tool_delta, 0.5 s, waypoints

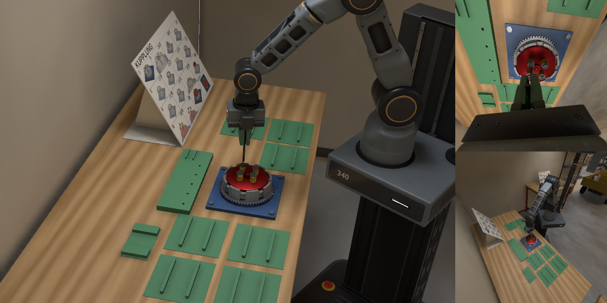R 78 922 1417, 1 100 0, 100 -1 8, 4. Base. Camera 1088, 2 56 83, 100 -4 0

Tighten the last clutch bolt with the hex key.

R481507499500500403496 B500500500
